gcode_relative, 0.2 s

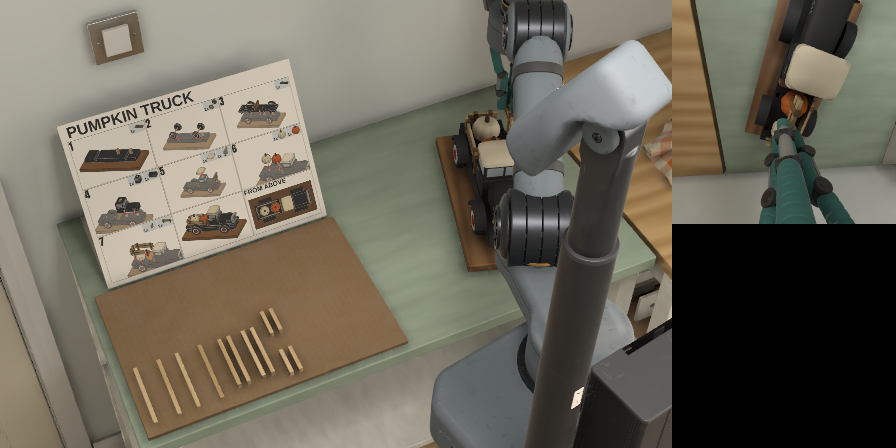R 597 -340 194, -1 0 -100, -55 83 1, 10. Base. Camera -516 731 1519, 58 -36 -73, -55 -83 -2

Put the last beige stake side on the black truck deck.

G91 G1 X2.6 Y-18.7 Z-31.2 A0.0 B0.0 C-0.6 S0.2
